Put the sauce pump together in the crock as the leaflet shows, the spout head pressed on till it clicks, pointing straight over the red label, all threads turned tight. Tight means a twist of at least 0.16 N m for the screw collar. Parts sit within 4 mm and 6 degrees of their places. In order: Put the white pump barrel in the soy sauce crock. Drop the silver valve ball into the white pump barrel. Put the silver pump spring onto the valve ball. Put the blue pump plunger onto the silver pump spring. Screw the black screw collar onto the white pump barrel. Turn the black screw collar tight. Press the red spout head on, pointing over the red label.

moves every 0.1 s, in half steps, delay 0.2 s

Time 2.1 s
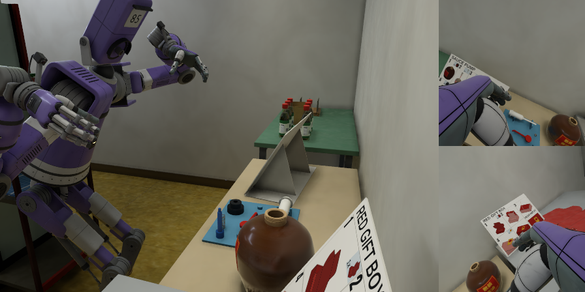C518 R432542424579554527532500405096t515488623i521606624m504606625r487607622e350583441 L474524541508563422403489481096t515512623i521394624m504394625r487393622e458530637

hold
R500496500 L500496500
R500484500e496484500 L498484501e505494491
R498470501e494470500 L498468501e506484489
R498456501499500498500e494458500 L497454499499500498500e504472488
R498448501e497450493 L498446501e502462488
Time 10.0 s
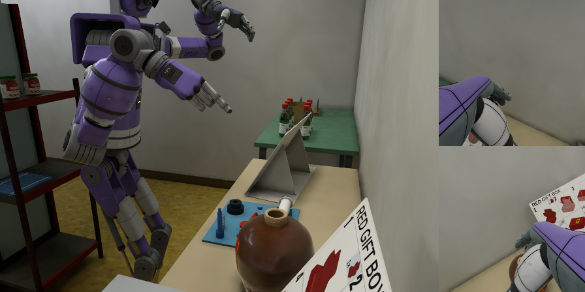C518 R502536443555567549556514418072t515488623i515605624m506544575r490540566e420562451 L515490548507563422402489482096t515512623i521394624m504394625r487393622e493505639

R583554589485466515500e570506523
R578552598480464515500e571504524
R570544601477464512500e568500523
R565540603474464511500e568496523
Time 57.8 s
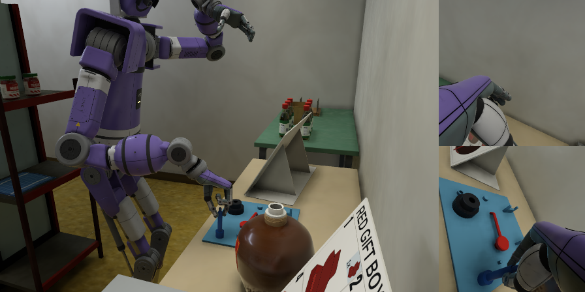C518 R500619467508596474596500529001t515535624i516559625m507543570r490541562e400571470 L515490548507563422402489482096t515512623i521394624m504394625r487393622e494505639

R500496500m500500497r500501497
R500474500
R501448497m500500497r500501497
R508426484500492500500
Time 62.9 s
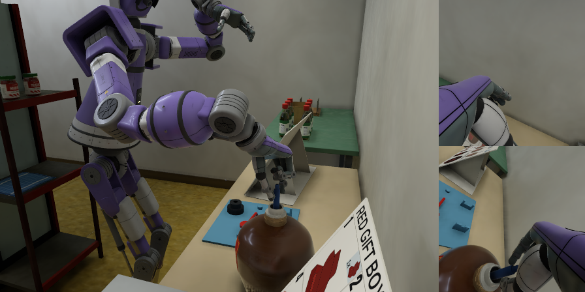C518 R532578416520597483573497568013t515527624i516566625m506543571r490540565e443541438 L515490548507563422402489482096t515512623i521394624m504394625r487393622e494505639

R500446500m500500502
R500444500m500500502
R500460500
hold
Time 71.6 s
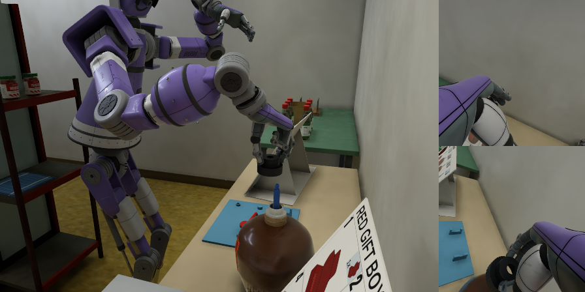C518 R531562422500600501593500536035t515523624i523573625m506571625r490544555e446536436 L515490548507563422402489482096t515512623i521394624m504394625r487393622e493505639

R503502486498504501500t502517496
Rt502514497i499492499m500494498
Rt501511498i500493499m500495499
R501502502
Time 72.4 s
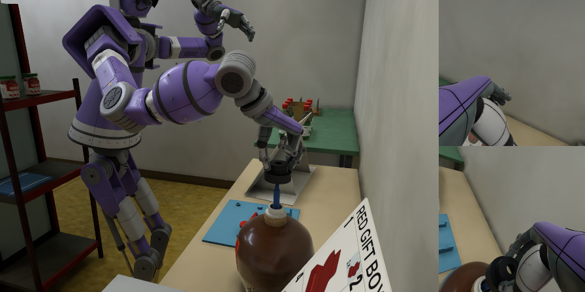C518 R532563415499600500595501531035t515522624i524573625m506572625r490544555e447535437 L515490548507563422402489482096t515512623i521394624m504394625r487393622e493505639

R500550500499500498500
R500538500
R500522500
R500508500
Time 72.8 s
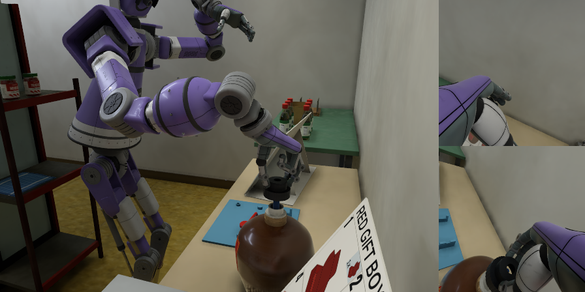C518 R532574415500600500595500531035t515522624i524573625m506572625r490544555e446539438 L515490548507563422402489482096t515512623i521394624m504394625r487393622e493505639

hold
hold
R498500501
R498504501
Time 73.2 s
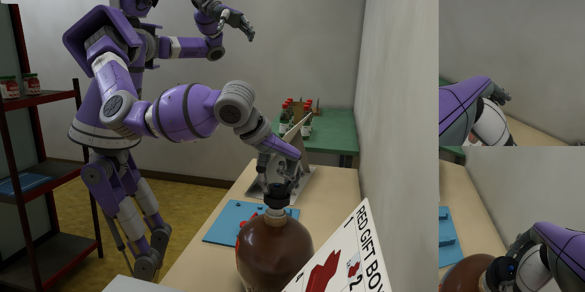C518 R532575415500600500595500531035t515522624i524573625m506572625r490544555e446540438 L515490548507563422402489482096t515512623i521394624m504394625r487393622e493505639

R498510501
R501518502
R501528502
R500534500
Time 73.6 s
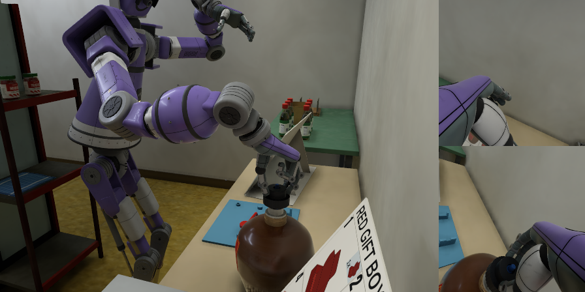C518 R532577415500600500595500531035t515522624i524573625m506572625r490544555e446540439 L515490548507563422402489482096t515512623i521394624m504394625r487393622e493505639

R500528500
R500520500
hold
hold
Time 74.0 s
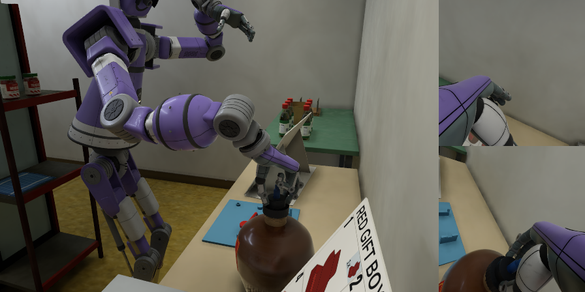C518 R532583415500600500595500531035t515522624i524573625m506572625r490544555e446542440 L515490548507563422402489482096t515512623i521394624m504394625r487393622e493505639

R500500500
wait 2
R500502500
hold
R500504500
R500502500500508500500
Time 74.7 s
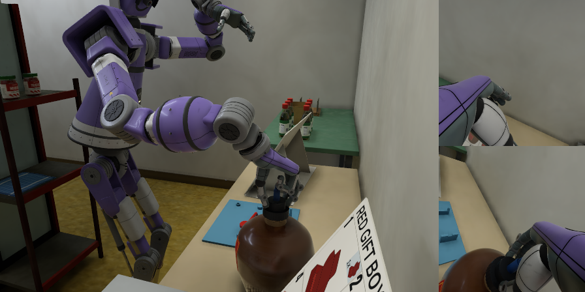C518 R532584415500600500595500531035t515522624i524573625m506572625r490544555e446542440 L515490548507563422402489482096t515512623i521394624m504394625r487393622e493505639

R500502500501544502500
R500504500501582502500e456540510
R498504501500604500500t503513498i498493499m501495498
R499504503499610498500t503515497i498492499m501494498
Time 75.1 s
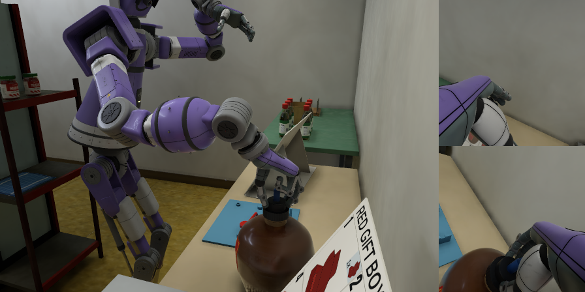C518 R532584415499600500600501503035t514522624i524572625m506571625r490544555e441546441 L515490548507563422402489482096t515512623i521394624m504394625r487393622e493505639

R501504502498610501500t504516496i498491498m500492497
R501504502498612501500t503517496i498490498
R501502502498612501500
R501502502498614501500m500493498
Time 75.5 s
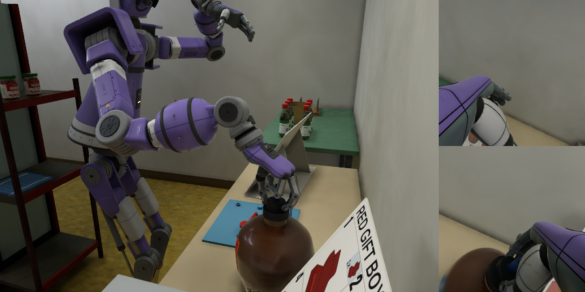C518 R532584416500600501574500432034t515523624i523572625m506571625r490544555e442554447 L515490548507563422402489482096t515512623i521394624m504394625r487393622e494505639

R501504502498614501500
R503504501498612501500
R502502499498612501500
R501502502499604503500
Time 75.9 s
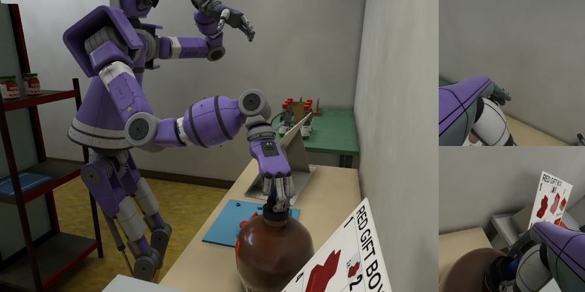C518 R532584416501600501503500400034t515522624i523572625m506571625r490544555e459554459 L515490548507563422402489482096t515512623i521394624m504394625r487393622e494505639

R501502502499568503500
R501502502499528503500
hold
hold
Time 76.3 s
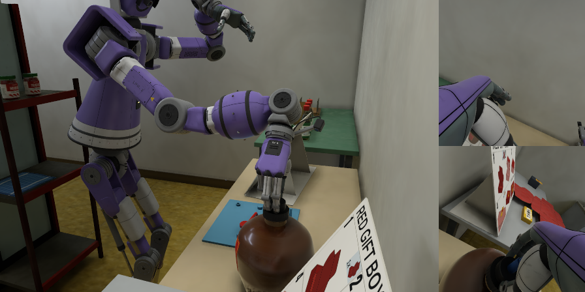C518 R532584416500600500455500411034t514523624i523572625m506571625r490544555e473546465 L515490548507563422402489482096t515512623i521394624m504394625r487393622e494505639

R500500500500496500500t502513497i499493498m500495498
R501498497500494500500t501504499i500498499m500498499
R501498497500492500500t500499500i500501500m500501500
R501498497500486500500t499499500
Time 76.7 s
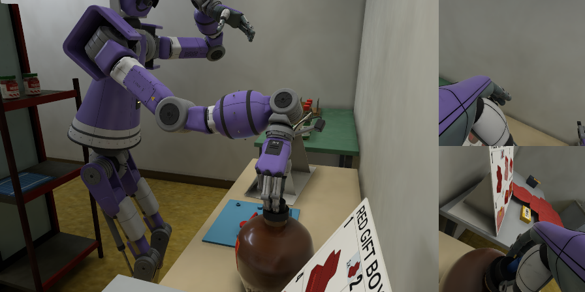C518 R532584416500600500457500410035t515522624i523573625m506571625r490544555e472546465 L515490548507563422402489482096t515512623i521394624m504394625r487393622e494505639

R501498497500450500500t500499500i500502500m500502500
R499500498500412500500t500498500i500502500m500503500
R497500499500392500500t500496500i500504500m500504500
R497498499500384500500i500503500m500503500e399528445
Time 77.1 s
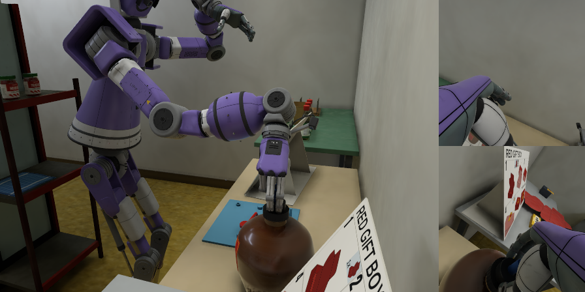C518 R533584416500600500488500401040t515519624i523575625m506574625r490544555e464552462 L515490548507563422402489482096t515512623i521394624m504394625r487393622e494505639

R500498500502384499500r500499502
R500500500502384499500r500499505
R500502500502386499500r500499505
R500498500502384499500r500499505
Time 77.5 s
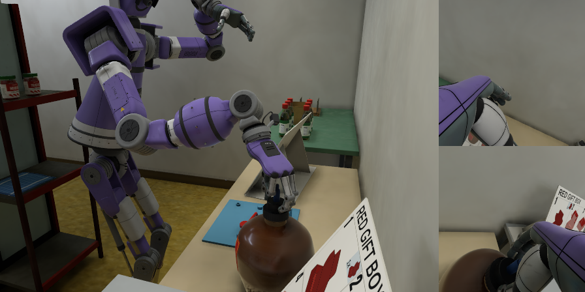C518 R532584416499600500564500423046t515516624i523578625m506577625r490543557e445555451 L515490548507562422402489482096t515512623i521394624m504394625r487393622e493505639

R500498500502388499500i501500500m500501500r500499505
R501498497502386499500t500503500i501498500m500498500r500498505
R501498497504384498500t500509500i500492500m500492500
R501498497504392498500t500501500i500498500m500498500r500499502
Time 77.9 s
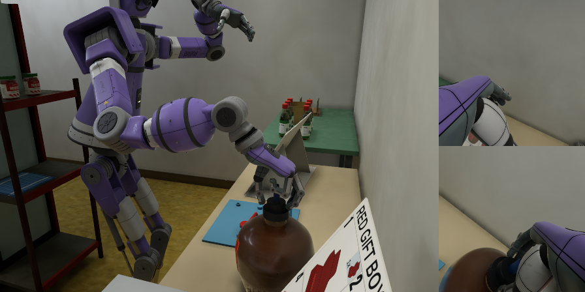C518 R532584416498600499600501493046t515516624i524577625m506577625r490541564e440547441 L515490548507562422402489482096t515512623i521394624m504394625r487393622e493505639

R501498497503430497500t500506500i500497500m500498500r500499500
R500500500t500511497i500496499m500496498r500500497
R498502501500500500500t501519496i499492499m500493498
R500502500500514500500r500500497
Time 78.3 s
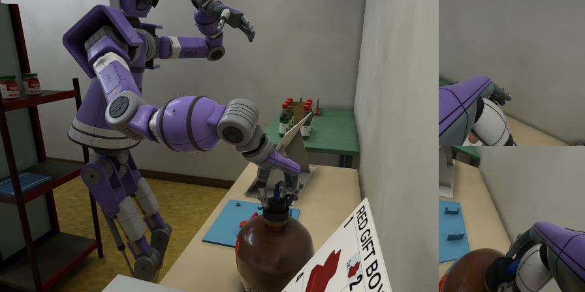C518 R532584416500600500590500543037t515521624i524573625m506573625r490540565e449540440 L515490548507563422402489482096t515512623i521394624m504394625r487393622e494505639

R502502499501548502500t502517496i499491498m500492498r500500497
R502502499501584502500
R501502502500604500500m500492498r500500497e448546511
R501502502499612498500t502518496r500501497
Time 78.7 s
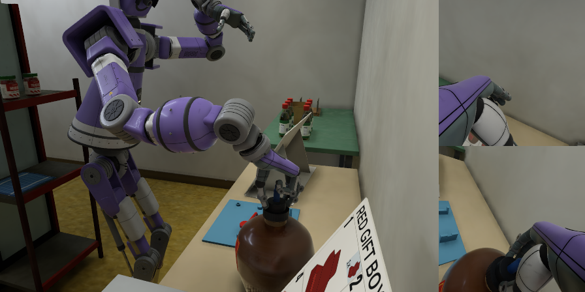C518 R532584416499600500599501514035t515522624i524572625m506572625r490540561e443544440 L515490548507563422402489482096t515512623i521394624m504394625r487393622e493505639

R501502502499612498500
R502502499500612500500
R502502499498618501500i499493499r500501498
R502502499498616501500
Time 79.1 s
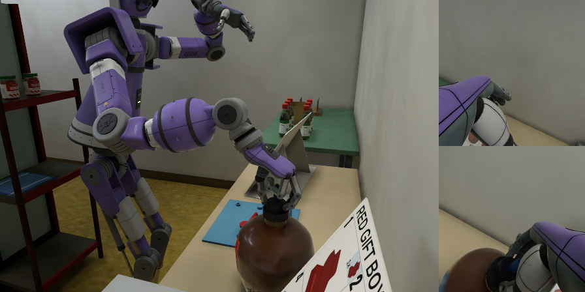C518 R532585416500600501579500439035t515522624i524571625m506572625r490541558e441553446 L515490548507563422402489482096t515512623i521394624m504394625r487393622e494505639

R502502499498614501500
R500502500499618503500r500501499
R500502500499616503500
R500502500499616503500
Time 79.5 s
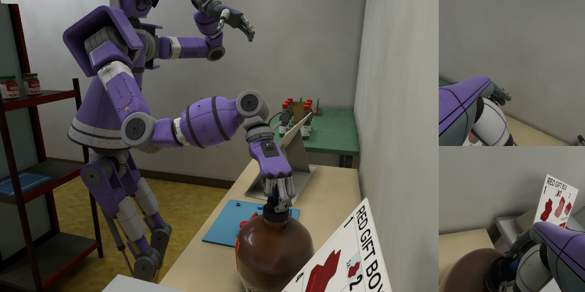C518 R532585416501600501510501401035t515522624i524571625m506571625r490542556e457554457 L515490548507563422402489482096t515512623i521394624m504394625r487393622e494505639

R500502500499578503500
R498502501499536503500
hold
hold
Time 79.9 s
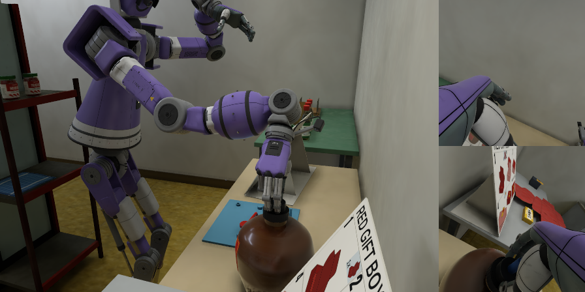C518 R532585416501600500455500411035t514522624i524571625m506572625r490543556e472545464 L515490548507563422402489482096t515512623i521394624m504394625r487393622e494505639

R500500500501496502500t503516497i499494499m500494499
R500500500501494502500t501507499i500497499m500497499
R499500498500492500500t500499500i500501500m500501500
R499500498500486500500t499499500
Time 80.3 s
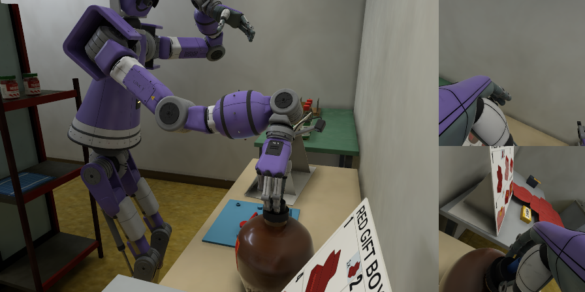C518 R532585416500600500457500410035t515522624i524572625m506572625r490543556e472545464 L515490548507563422402489482096t515512623i521394624m504394625r487393622e494505639

R499500498500452500500t499499500i500502500m500502500
R499500498500412500500t499498500i500502500m500503500
R500500500500390500500t500497500i500504500m500504500e399544449
R500498500502384499500i500503500m500502500
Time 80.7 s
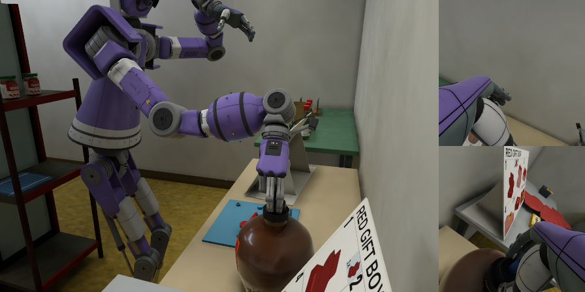C518 R532585416500600500488500401040t515519624i524574625m506574625r490543556e463552461 L515490548507563422402489482096t515512623i521394624m504394625r487393622e494505639

R500498500502384499500t500498500m500501500
R500500500502386499500r500498504
R500498500502386499500m500501500r500499505
R500498500502384499500r500500506
